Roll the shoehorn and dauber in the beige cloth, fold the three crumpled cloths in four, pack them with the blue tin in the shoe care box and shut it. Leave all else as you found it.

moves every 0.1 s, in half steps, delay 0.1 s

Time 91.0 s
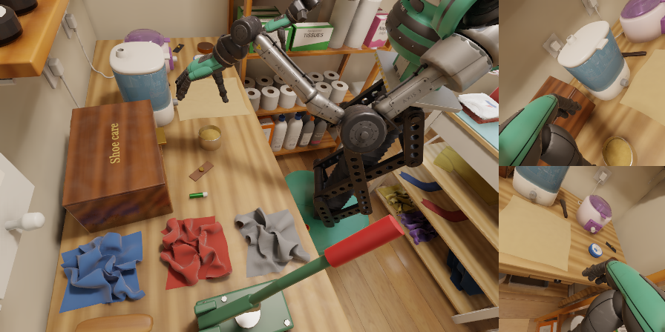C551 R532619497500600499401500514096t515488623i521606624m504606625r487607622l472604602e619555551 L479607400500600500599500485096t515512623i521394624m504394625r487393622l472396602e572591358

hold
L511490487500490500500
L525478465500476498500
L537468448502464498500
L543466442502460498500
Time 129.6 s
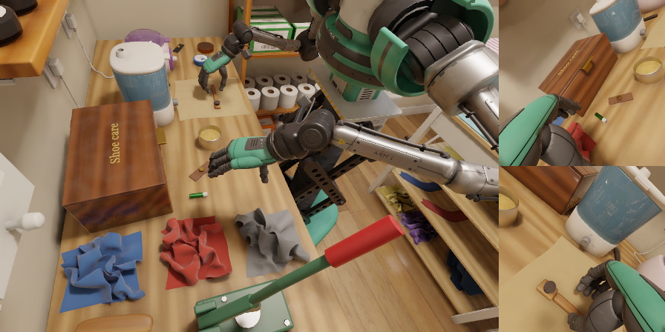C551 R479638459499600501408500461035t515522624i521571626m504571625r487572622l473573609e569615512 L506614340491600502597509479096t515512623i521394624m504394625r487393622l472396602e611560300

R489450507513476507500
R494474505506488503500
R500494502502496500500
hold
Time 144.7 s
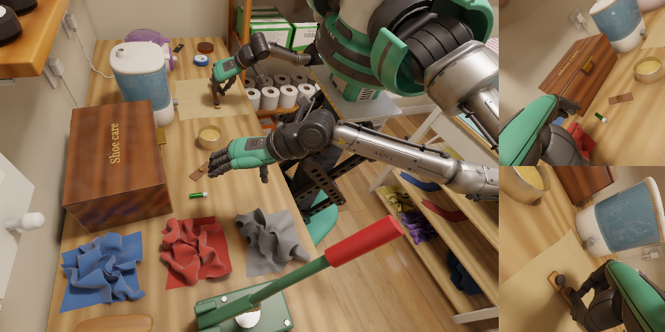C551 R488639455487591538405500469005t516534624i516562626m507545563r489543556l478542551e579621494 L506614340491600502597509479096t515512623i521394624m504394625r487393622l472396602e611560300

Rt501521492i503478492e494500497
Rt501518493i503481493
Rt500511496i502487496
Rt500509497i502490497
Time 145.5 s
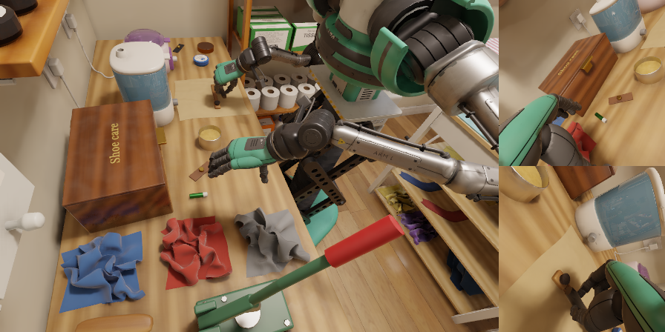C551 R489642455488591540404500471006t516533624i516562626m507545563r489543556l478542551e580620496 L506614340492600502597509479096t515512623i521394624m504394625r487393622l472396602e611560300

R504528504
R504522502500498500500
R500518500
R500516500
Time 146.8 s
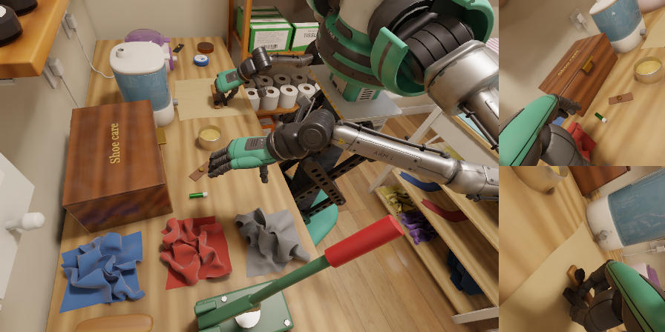C551 R490648455487591540405500469009t516531624i515564626m507545563r489543556l478542551e582619498 L506614340491600502597509479096t515512623i521394624m504394625r487393622l472396602e611560300

Rt500497500i500503500
Ri500503500
hold
hold
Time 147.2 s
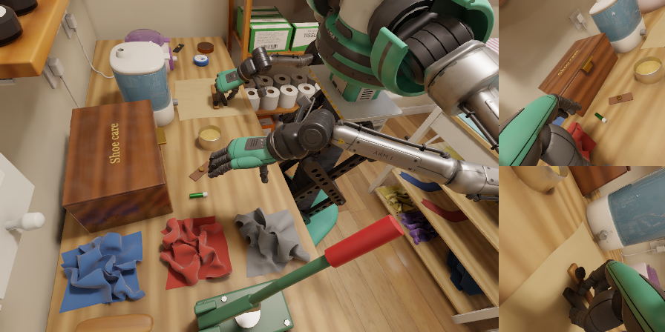C551 R490648455487591540405500469013t516528624i515567626m507545563r489543556l478542551e582619498 L506614340491600502597509479096t515512623i521394624m504394625r487393622l472396602e611560300

hold
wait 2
R500494500
R500484500
R500474500m500499503r500499502l500499501
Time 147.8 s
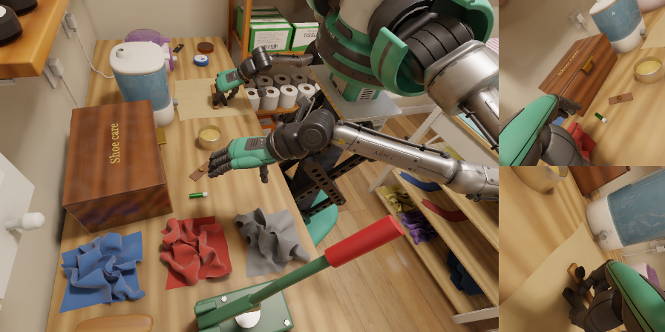C551 R490647455487591540405500469013t516528624i515567626m507545563r489543556l478542551e582619498 L506614340491600502597509479096t515512623i521394624m504394625r487393622l472396602e611560300

R502470500t500499500i500499500m500499507r500498506l501497503
R502476500t499499500m500498507r500499504l500499504
R500486500i500499499m500500505r501497504l501499503
Rm500501504r500499505l501500505
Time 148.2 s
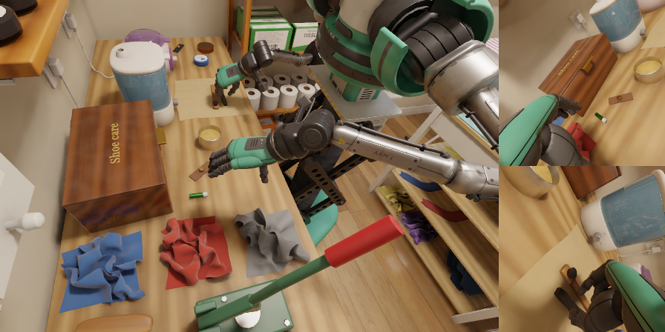C551 R490642455487591540405500469013t515527624i515567626m507543570r490541560l478540554e581620497 L506614340491600502597509479096t515512623i521394624m504394625r487393622l472396602e611560300

hold
Rl500500504
Rm500500502r500500502l500500502 L500498500
R500490500r500500501e504492498 L500490498e498470496
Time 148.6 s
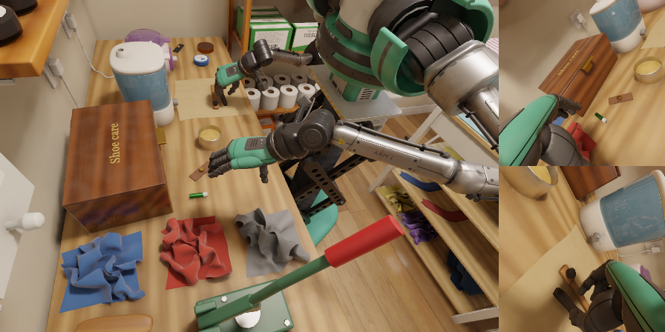C551 R490642455487591540405500469013t515527624i516567625m507544573r490540565l478539559e581620497 L506614340492600502597509479096t515512623i521394624m504394625r487393622l472396602e611560300

R500474500e509478489 L502474498e495440494
R500456500500500502500e513462485 L502458500e493420495
R500448500e512456483 L500446500e496422496
R500446500e509456485 L500444500e496430498
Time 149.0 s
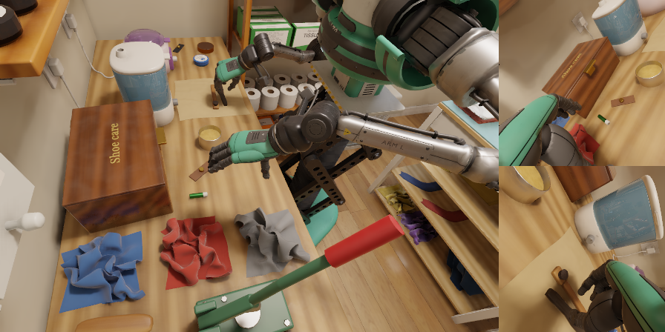C551 R490635455486591540405499469013t515527624i516567625m507544574r490540566l478539559e583614494 L506607340491600502597509479096t515512623i521394624m504394625r487393622l472396602e611547299

R500452500e507456487 L500450500e498440498
R500456500e507456489 L500456500e498446500
R500458500e507456489 L500458500e498448500
R500458500e507456491 L500460500e498448500
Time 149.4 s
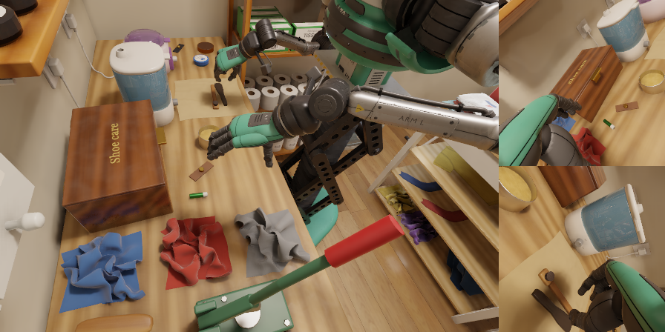C551 R490625455486591540405500469013t515527624i516567625m507544574r490540566l478539559e584605492 L506597340491600503597509479096t515512623i521394624m504394625r487393622l472396602e610536299

R500460500e507456491 L500460500e496450500
R500462500e509456489 L500462500498500500500e496450498
R500472500e513456489 L500472500e494452499
Re511472491
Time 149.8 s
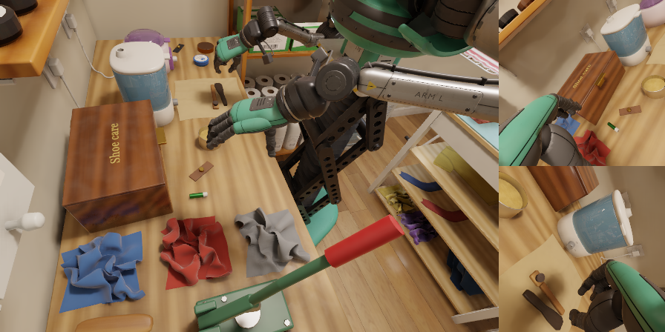C551 R490617455486591540405499469013t515527624i516567625m507544574r490540566l478539559e586596490 L506589340491600502597509479096t515512623i521394624m504394625r487393622l472396602e609526299

hold
R502504500500500498500
hold
R500496500
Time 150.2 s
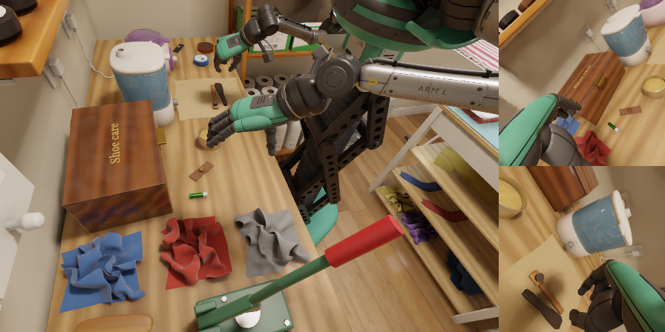C551 R490618455487591540405500469013t515527624i516567625m507544574r490540566l478539559e587595489 L506590340491600502597509479096t515512623i521394624m504394625r487393622l472396602e609525299

hold
Rt500498500i499502501m499499502
Rt500489502i500513502m499498512r500500504l501499501
Rt500476502i502525502m498512535r500500526l502497516
Rt500467499i502531499m498543547r498525551l499512540
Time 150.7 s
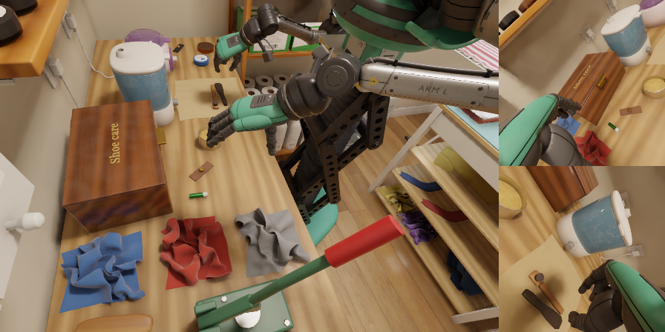C551 R490618455487591540405500469030t515517626i516580628m506543589r490538574l479537563e587595489 L506590340491600502597509479096t515512623i521394624m504394625r487393622l472396602e609525299

Rt500471497i504523498m498555537r496558550l493544546
Ri504515497m500545516r498560528l492563526
Rm500524501l494552503
Rm500513499r501517498l499526494
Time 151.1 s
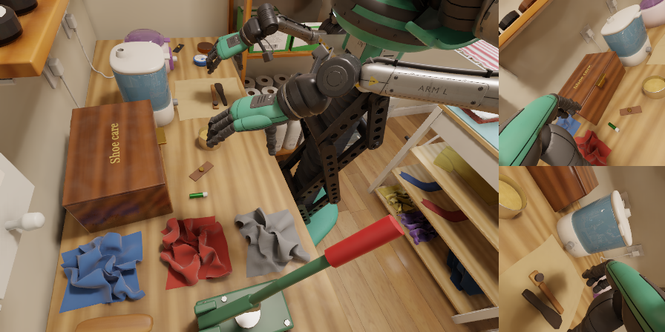C551 R490617455487591540405500469096t515489623i520605625m504599626r487597623l472595607e587595489 L506590340491600502597509479096t515512623i521394624m504394625r487393622l472396602e609525299

Rr500509499l500509496
Rr500506499l500503498
Rl500502499
R500500502t500507501i500494501m500497500r500498500l500500501
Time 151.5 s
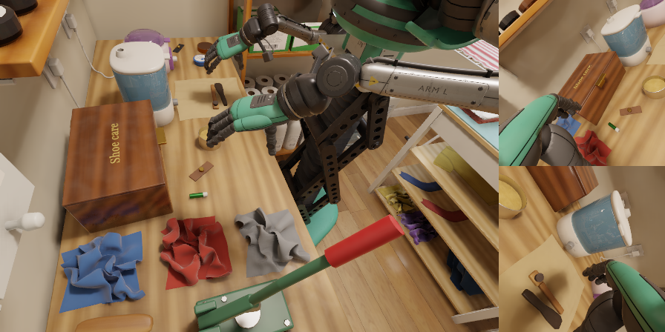C551 R490617455487591540405500469096t515488623i521606624m504606625r487606622l472604602e587595489 L506590340491600502597509479096t515512623i521394624m504394625r487393622l472396602e609525299

R502508518494498499500t500513501i500488501m500491500r500492500l500495503e501494530
R504516538487496495500t500516501i500485501m500487500r500488500l501492504e504486562
R503520554485494493500t500514500i501487500m500488500r500488500e511480571
R503520556483494494500t500513500i501488500m500488500r500488500l501492503e518478559
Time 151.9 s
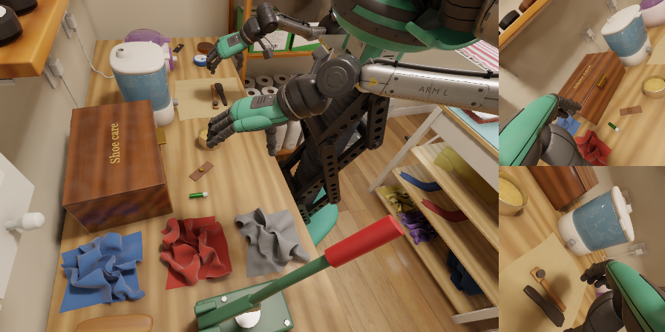C551 R491620461488593534406501466073t515504624i521590625m504594625r487595622l472597606e587593498 L506590340491600502597509479096t515512623i521394624m504394625r487393622l472396602e609525299

R503522554483496494500t500514500i500488500m500488500r500488500l500494503
R505522552483496494500t500515500i500488500m500488500r500488500l500491503
R505522550483496494500t500511500i500488500m500488500r500488500l500488502
R505522552483494494500t500502500i500495500m500488500r500488500l500486501
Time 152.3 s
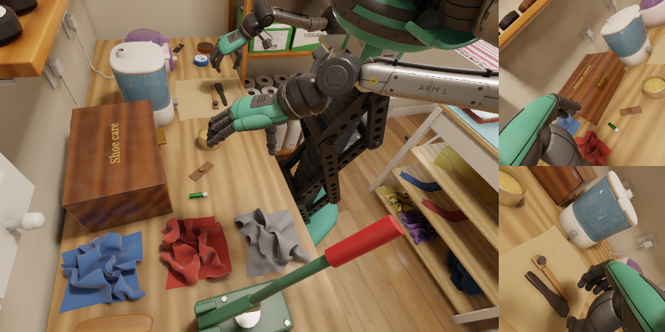C551 R491625471492597522407500463041t515521624i521575625m504579625r487580622l473586610e592588508 L506590340491600502597509479096t515512623i521394624m504394625r487393622l472396602e609525299

R503522554483494494500t500501500i500495500m500495500r500495500l500489500
R503522554483494494500t500501500m500495500r500495500l500492499
R503522552483496492500l500497500
R505522552483496492500m500499500l500498500
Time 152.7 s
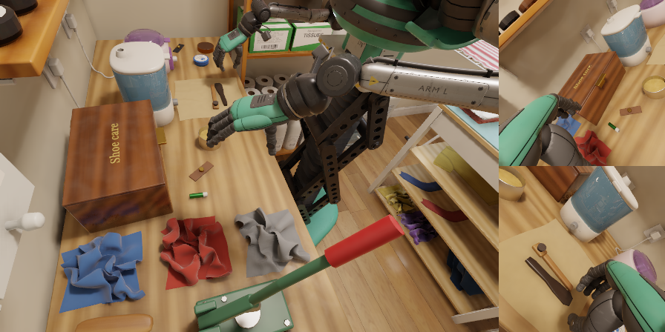C551 R492629481496599511409500459034t515522624i521570625m504571625r487572622l473574609e594583516 L506589340491600502597509479096t515512623i521394624m504394625r487393622l472396602e609525299

R505522552483496494500t501508498i500495499m500497499
R505522550485494493500t500501500i500499500m500499500
R501514534489496495500i500501500m500500501
Rm500501501
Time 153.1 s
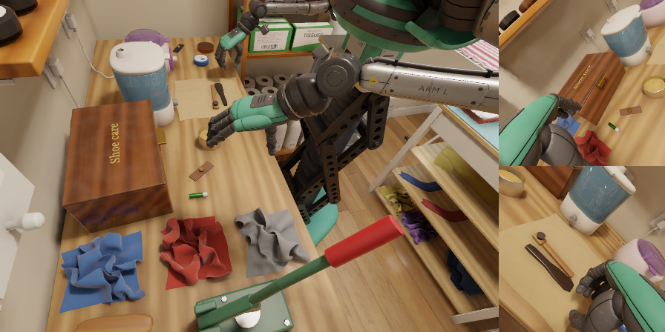C551 R493633490500600501410500456030t515524624i521569625m504570625r487571622l473573609e595578523 L506589340491600502597509479096t515512623i521394624m504394625r487393622l472396602e609525299

hold
hold
hold
hold
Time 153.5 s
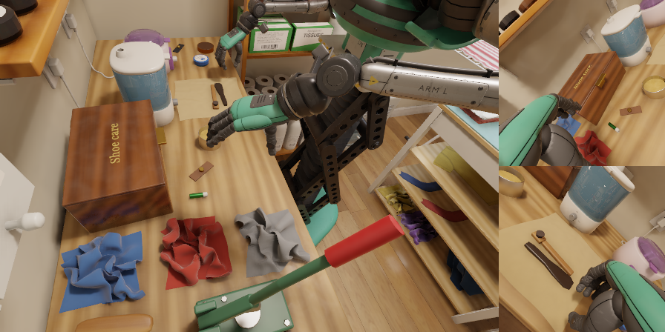C551 R493633490500600500410500456032t515523624i521570625m504570626r487571622l473573609e595578523 L506589340491600502597509479096t515512623i521394624m504394625r487393622l472396602e609525299

hold
L498504504500500498500
L497514512498502496500
L496526520497504492500
L495536531495506490500
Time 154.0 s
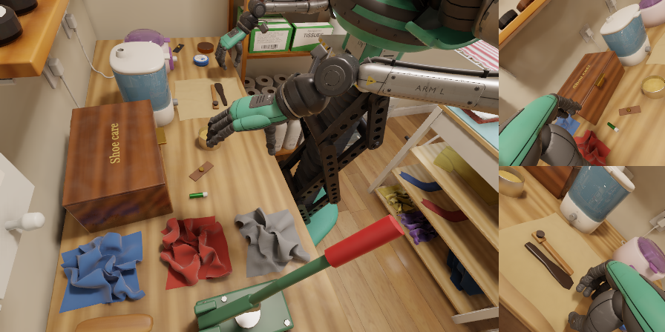C551 R493633490500600500410500456032t515523624i521570625m504570626r487571622l473573609e595578523 L506591341493600501597507478096t515512623i521394624m504394625r487393622l472396602e606526298

L494546541493506489500
L493554553491506487500
L494560563489506487500
L493562573489506487500e423560511
